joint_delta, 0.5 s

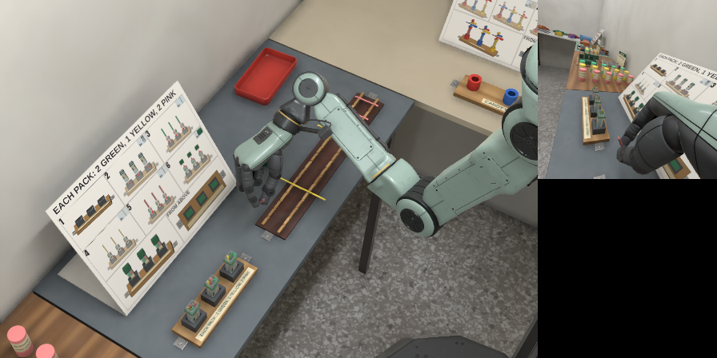R joints 19 18 97 52 -104 -42, 574 22 118, -15 35 -92, 68 72 16, 0, tips 20 45 148, 23 65 150, 8 53 83, -14 50 74. Torso joints 676. Base. Camera 132 928 1449, 26 -57 -78, -90 -43 1

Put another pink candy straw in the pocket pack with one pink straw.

R401540425523548732501t500502500i500497499m500500500r500500500 B500500500
